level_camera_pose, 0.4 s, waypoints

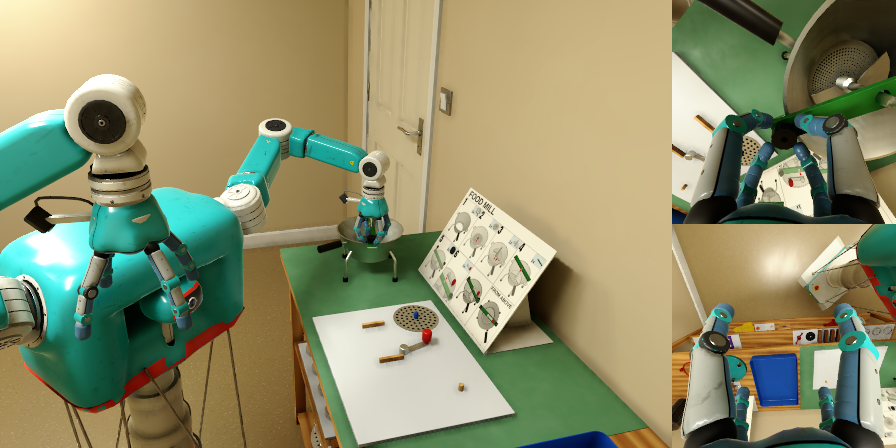R -224 333 516, 0 100 0, 58 0 81, 126, tips 0 -73 123, 72 0 123, 0 72 123, -72 0 123. L 101 666 1345, 0 100 0, -39 0 92, 36, tips 0 25 123, 25 0 123, 0 -25 123, -25 0 123. Base. Camera 830, 0 42 91, 100 0 0
R444583379500600500558500581126t500500500i500500500m500500500r500500500 L525667586500600500461500592036t500500500i500500500m500500500r500500500 B500500500

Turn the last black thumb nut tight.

L525667586500600500446500584036r499500500
